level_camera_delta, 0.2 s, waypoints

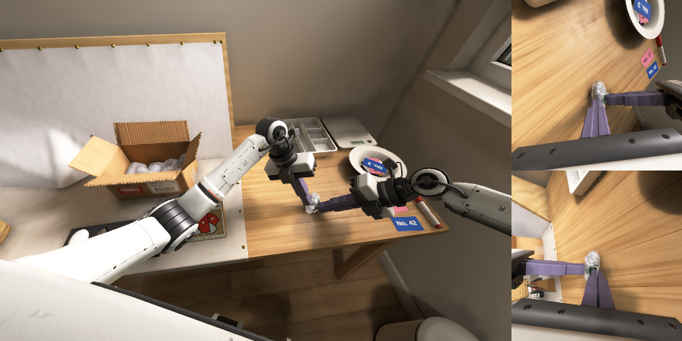R 205 506 306, -63 74 23, 70 67 -25, 2. L 158 496 325, 47 87 -18, 81 -50 -31, 0. Base. Head 15 48. Camera 530, 0 74 67, 100 0 0

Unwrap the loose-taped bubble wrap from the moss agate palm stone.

R499502500500501500498 L505489498500501502522 B500500500
